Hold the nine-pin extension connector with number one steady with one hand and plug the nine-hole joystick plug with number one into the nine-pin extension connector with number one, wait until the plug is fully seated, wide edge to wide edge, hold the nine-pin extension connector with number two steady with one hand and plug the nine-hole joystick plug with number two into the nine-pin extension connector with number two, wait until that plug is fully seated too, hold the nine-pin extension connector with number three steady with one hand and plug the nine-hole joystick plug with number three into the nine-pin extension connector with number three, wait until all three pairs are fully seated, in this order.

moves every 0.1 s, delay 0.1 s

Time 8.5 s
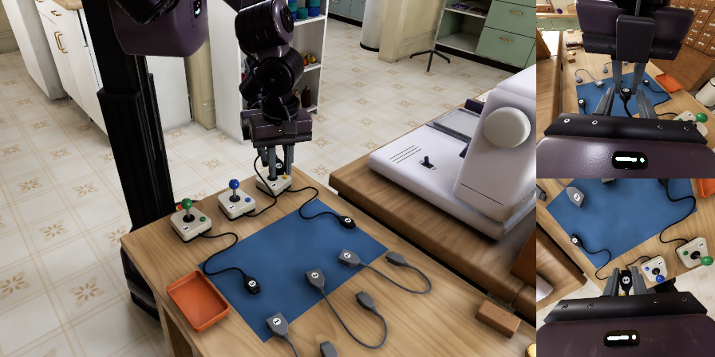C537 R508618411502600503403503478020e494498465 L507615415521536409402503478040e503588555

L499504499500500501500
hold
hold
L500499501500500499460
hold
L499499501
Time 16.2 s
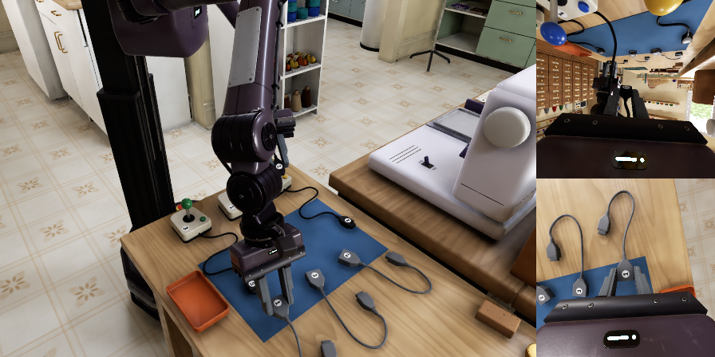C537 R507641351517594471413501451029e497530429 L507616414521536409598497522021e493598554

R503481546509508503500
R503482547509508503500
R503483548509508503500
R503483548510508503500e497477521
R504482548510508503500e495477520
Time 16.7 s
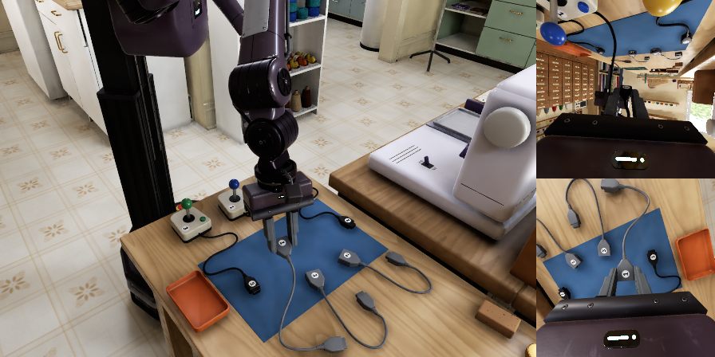C537 R509631376509598485406503465029e500515444 L507616414521536409598497522021e493598554

R504482547509507503500e495479521
R503483546508507503500
R501485540506505502500 L499499501
R499487532504503501500
R497490523
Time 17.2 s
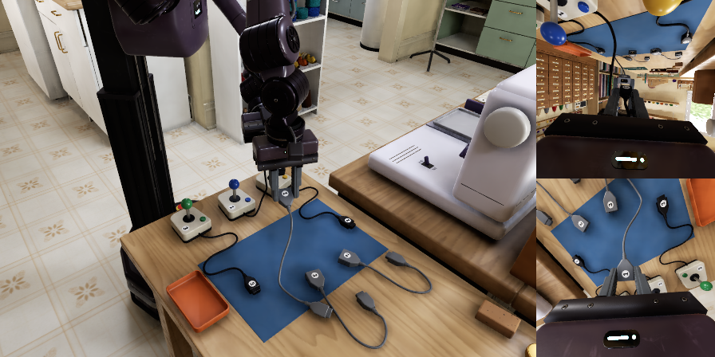C537 R510622400503600498403503477029e497503457 L507616414521536409598497522021e493598554

R496494515
R497497508
hold
hold
hold
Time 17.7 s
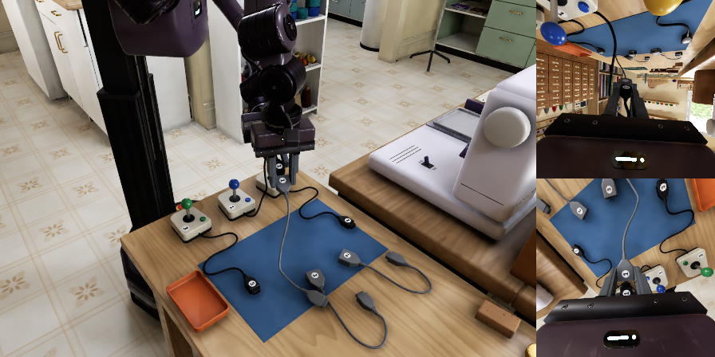C537 R509620405503600499403503478029e495500463 L507616414521536409598497522021e493598554

Le506494499
Le511489499
Le512488499
L499499500
L499499498499499501500
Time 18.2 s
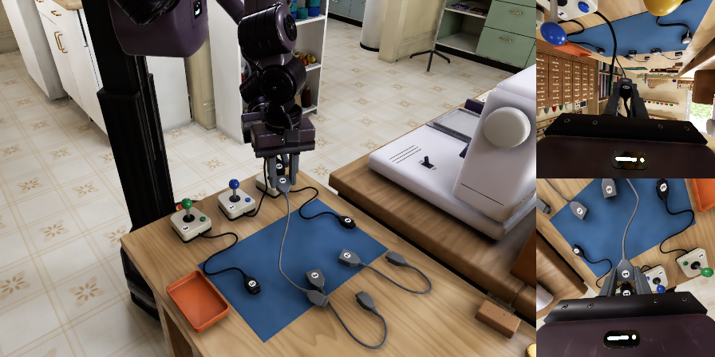C537 R509620405503600499403503478029e495500463 L507616414521536409598497522021e497594554

L498500498
L499500499
L499500499
R500499502 L500500499
R500499503501500500500 L500500499
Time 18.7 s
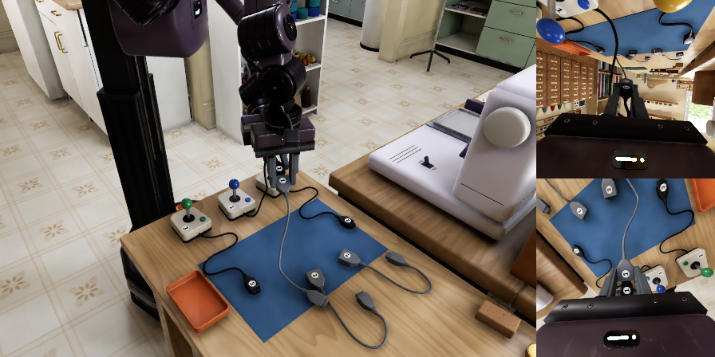C537 R509620405503600499403503478029e495500463 L507616412522536409597498523021e497594553

R499499504 L500500498
hold
L499500499
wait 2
Le503494496
L499499499e507489496
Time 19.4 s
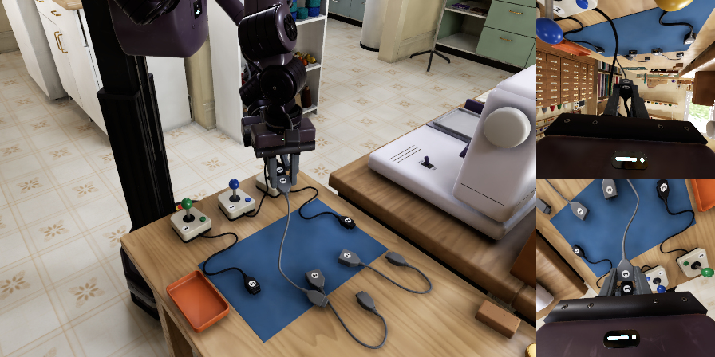C537 R510620405503600499403503478029e495500463 L508616412522536409597498523021e496594552

Le509487496
Le509487495
R499498506502500500500 L500500497
R498498508 L500501495
R498498510503499501500 L500502495
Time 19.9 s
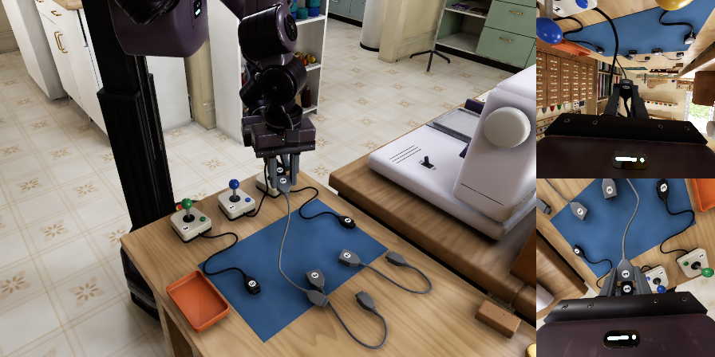C537 R510620405503600499403503478029e495500463 L508616411522536409597498523021e500589551

R498498512504499501500 L500502495
R498498512 L501502494
R498498512505500501500
L500502494
L500502494499500500500
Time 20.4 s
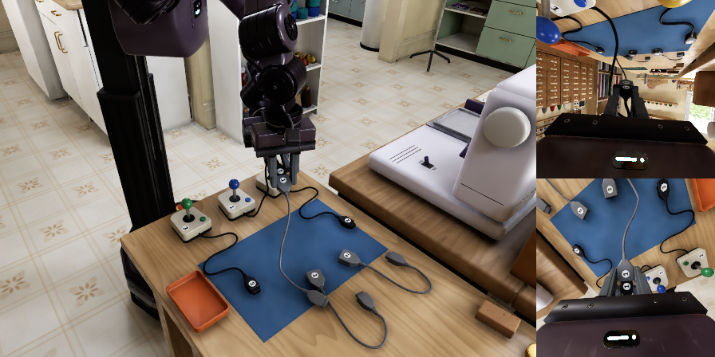C537 R510620405503600499403503478029e495500463 L508617411522536409597498522021e500589551

hold
hold
R498498510503500500500 L499501496
R498498507502500500500 L499500497
R499498503501500500500 L499499498
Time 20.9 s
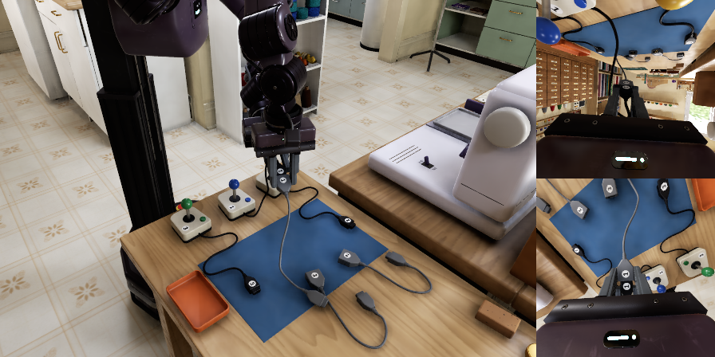C537 R510620406503600499403503477029e495500463 L508617411522536409597498522021e500589551

R499499501 L499499500500500500519
R499499500500501500500
hold
L499498501
hold
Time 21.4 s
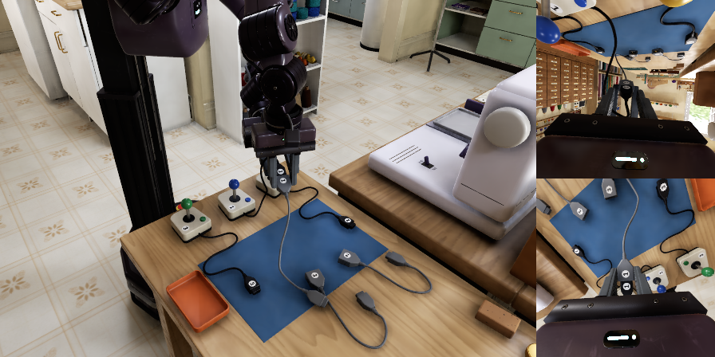C537 R510620405503600499402503478029e495500463 L508617410521536409597498522040e500589551

hold
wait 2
R501503492 L497497509
R502508482499501500500 L496495517
R501514475495503500500 L496493523e509501520
R500518471491505499500 L495491527e510500524
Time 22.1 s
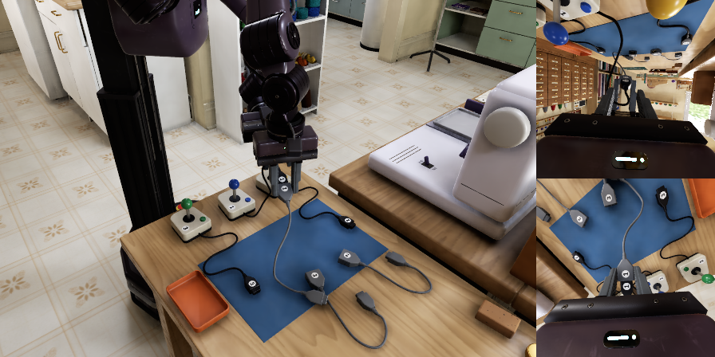C537 R511623400503600498402502479029e496503459 L507615415522536409597498522040e501590554

R499520473488507499500 L495492525e507501522
R497521475486508500500 L495494519500501497500e506499515
R497521475485509500500 L497497510504507483500e512486505
R496521475486509499500 L499499503508513467500e518472496
R497521477488507499500e514533505 L499499500510517457500
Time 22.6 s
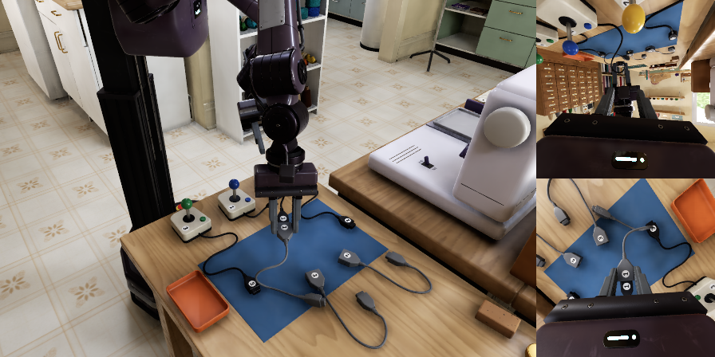C537 R510635384501597474400500494029e502514457 L505613425522536409597479515040e507587564

R497520482490506500500e514537509 L499499500510518453500
R498517491494503500500e510532507 L499499501510519453500
R498515498e506523502 L498499502511519453500
R499512501 L498498502511519452500
R499509501 L499499501511519452500
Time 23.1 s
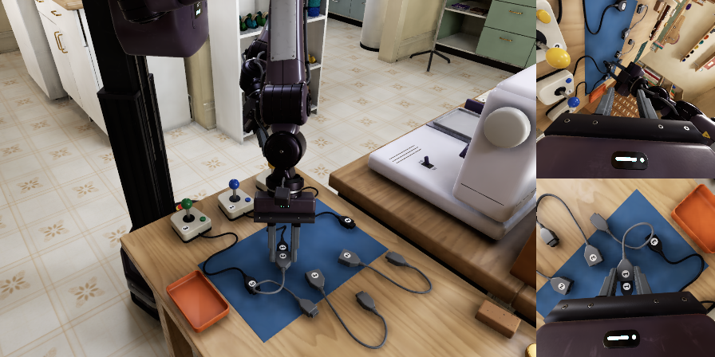C537 R509646377499593463400500501029e508530460 L505613425521536409541412475040e516564558

L499499501511518452500e499478487
R499500501 L499499501511518453500e499494496
L499499502511519453500e500498499
L500499502510519452500e500500500
L499499501510519452500e500504501
